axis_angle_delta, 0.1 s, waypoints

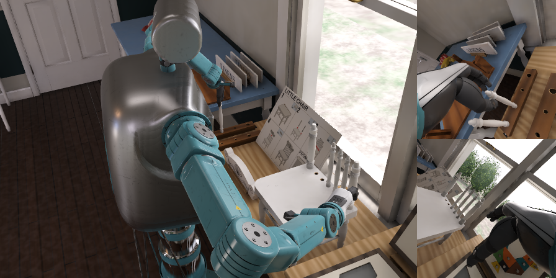R 416 -300 363, 34 25 -91, 73 54 42, 96, tips 15 -12 123, 21 106 124, 4 106 125. L 334 631 202, 0 0 -100, -34 -94 0, 34, tips 15 -22 125, 24 -71 126, 6 -71 125. Base. Camera -71 -994 1216, 16 79 -59, 97 -25 -7

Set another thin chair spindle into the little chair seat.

right position: 0.0 0.0 0.0; rotation: 0.87 0.41 -0.27 0.8
left position: 0.0 0.0 0.1; gripper: 2.7; thumb: 0.0 -0.5 0.0; index: 0.0 0.5 0.0; middle: 0.0 0.3 0.1
base: 0.0 0.1 0.0
